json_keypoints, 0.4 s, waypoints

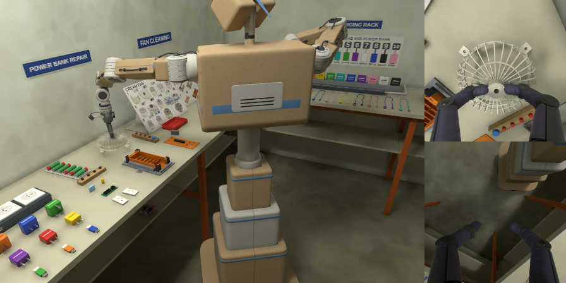R 310 -278 1048, 0 0 -100, 1 100 0, 52, tips 0 -35 146, 0 34 147. L 314 661 930, 0 1 -100, 95 32 0, 24, tips 0 22 130, 0 -18 131. Base. Camera -1121 271 1587, 89 -9 -46, -12 -99 -4
{"right": {"points": [310.2, -277.8, 1167.6, 309.7, -314.4, 1047.7, 310.4, -242.2, 1047.4], "thumb": [0.0, -34.7, 146.3], "index": [0.0, 34.1, 146.8]}, "left": {"points": [313.9, 660.5, 1050.4, 335.0, 668.4, 930.5, 293.4, 654.5, 930.3], "thumb": [0.0, 22.4, 129.6], "index": [0.0, -18.1, 130.6]}, "base": [0.0, 0.0, 0.000]}

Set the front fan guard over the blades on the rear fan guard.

{"right": {"points": [310.4, -278.5, 1167.6, 309.5, -314.3, 1047.5, 310.5, -242.1, 1047.7], "thumb": [0.0, -34.5, 146.3], "index": [0.0, 34.3, 147.0]}, "left": {"points": [313.5, 660.9, 1060.4, 328.3, 665.6, 940.5, 300.3, 656.3, 940.3], "thumb": [0.0, 15.3, 126.7], "index": [0.0, -6.1, 124.7]}, "base": [-0.3, 0.6, -0.001]}
